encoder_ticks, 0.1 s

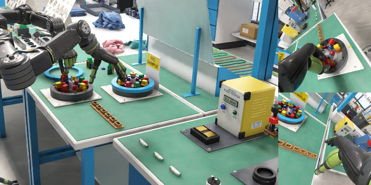R joints 97 96 -81 128 -105 75 -138, 382 -402 192, 1 1 -100, 99 -16 0, 96, tips 15 -12 123, 21 106 124, 4 106 125, -13 107 122, -28 104 102. L joints 82 37 -87 118 84 -54 1, 367 -3 94, -1 -1 -100, -16 99 -1, 9, tips 15 -29 124, 16 -61 126, 6 -45 63, -10 -42 56, -22 -42 51. Torso joints 379. Base. Camera -258 -1698 733, 48 79 -38, 86 -51 3
3147,3146,1130,3506,852,2896,481,96,15,-12,123,21,106,124,4,106,125,-13,107,122,-28,104,102,2985,2465,1057,3396,3005,1434,2057,9,15,-29,124,16,-61,126,6,-45,63,-10,-42,56,-22,-42,51,379,0,0,2048

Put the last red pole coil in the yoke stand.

3147,3146,1130,3506,852,2896,481,96,15,-12,123,21,106,124,4,106,125,-13,107,122,-28,104,102,2965,2466,1046,3391,2983,1448,2052,0,17,-41,121,17,-50,122,6,-45,63,-10,-43,56,-22,-42,51,379,0,0,2048
